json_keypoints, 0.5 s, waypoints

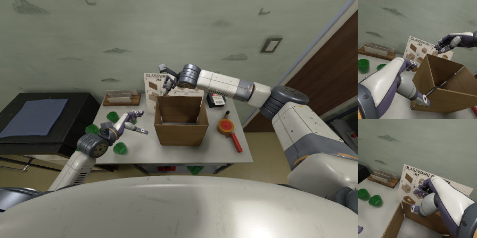R 595 73 323, -1 50 -87, 100 4 1, 32, tips 15 23 124, 21 70 125, 4 71 125, -12 71 122, -27 73 109. L 421 172 278, 27 -78 -56, -95 -32 -1, 96, tips 15 13 123, 21 -106 124, 4 -107 125, -12 -107 122, -28 -105 102. Base. Head 0 57. Camera 119 0 776, 54 0 -84, 0 -100 0
{"right": {"points": [597.1, 13.4, 427.3, 569.3, 71.7, 322.9, 621.4, 74.0, 323.4], "thumb": [15.1, 23.4, 124.2], "index": [21.5, 70.5, 125.4], "middle": [4.1, 70.5, 125.5], "ring": [-12.4, 71.0, 121.6], "little": [-27.5, 72.9, 108.8]}, "left": {"points": [388.7, 266.5, 345.4, 366.1, 153.8, 278.0, 476.0, 190.9, 278.9], "thumb": [15.3, 12.6, 122.9], "index": [21.2, -105.9, 124.1], "middle": [4.0, -106.6, 125.0], "ring": [-12.4, -106.6, 121.6], "little": [-28.2, -104.7, 102.0]}, "base": [0.0, 0.0, 0.000], "head": [0.000, 1.000]}

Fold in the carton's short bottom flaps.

{"right": {"points": [567.2, -42.4, 442.8, 533.0, 5.7, 333.1, 596.7, 25.5, 342.6], "thumb": [15.0, 14.7, 124.2], "index": [21.5, 78.7, 125.4], "middle": [4.0, 78.9, 125.5], "ring": [-12.4, 79.6, 121.7], "little": [-27.5, 80.3, 108.8]}, "left": {"points": [415.4, 246.4, 367.9, 371.0, 157.7, 278.9, 485.4, 157.3, 297.8], "thumb": [15.3, 12.6, 123.2], "index": [21.2, -106.0, 124.4], "middle": [4.1, -106.8, 125.0], "ring": [-12.3, -105.8, 121.6], "little": [-28.2, -105.0, 102.1]}, "head": [0.001, 1.000]}
